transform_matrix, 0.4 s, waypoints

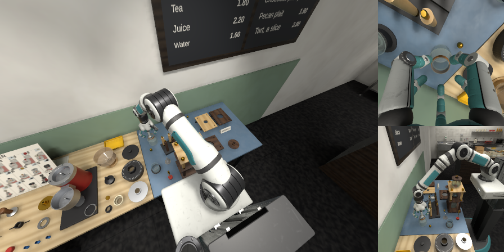R 666 198 142, 0 0 -100, 33 94 0, 66, tips 0 -42 146, 39 -13 146, 24 33 147, -24 33 147, -39 -13 147. Base. Head -25 52. Camera 12 157 972, 56 -26 -79, -42 -91 0
matrix: -0.945 0.328 -0.001 0.666 0.328 0.945 0.003 0.198 0.002 0.003 -1.000 0.142; gripper: 0.066; thumb: 0.000 -0.042 0.146; index: 0.039 -0.013 0.146; middle: 0.024 0.033 0.147; ring: -0.024 0.033 0.147; little: -0.039 -0.013 0.147
base: 0.000 0.000 0.000
head: -0.436 0.907

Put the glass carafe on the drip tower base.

matrix: -0.945 0.328 -0.002 0.668 0.328 0.945 0.003 0.199 0.003 0.002 -1.000 0.096; gripper: 0.067; thumb: 0.000 -0.042 0.147; index: 0.040 -0.013 0.146; middle: 0.025 0.033 0.147; ring: -0.024 0.033 0.146
